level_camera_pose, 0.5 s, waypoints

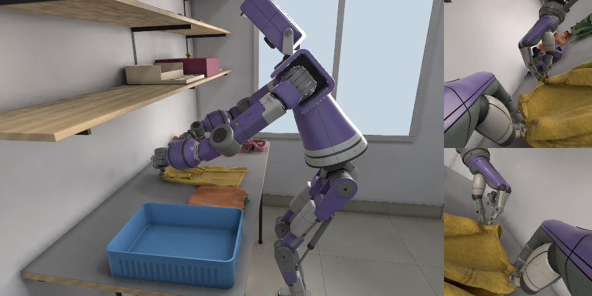R -275 527 1382, -33 91 -24, -73 -41 -54, 0, tips 16 40 123, 16 54 124, 6 45 63, -11 43 56. L -302 528 1244, -15 91 38, 35 41 -84, 0, tips 14 -40 123, 16 -55 124, 7 -45 63, -10 -43 56. Base. Camera 569, -1 32 95, 100 3 0
R431632595467591476427459446000t500500500i500500500m500500500r500500500 L425632561485591538535541416000t500500500i500500500m500500500r500500500 B500500500

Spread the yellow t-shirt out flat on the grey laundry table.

R429636596466591476426458448000t501513495i502489496 L423636562484590540536543417001t502488495i502511495r500501501
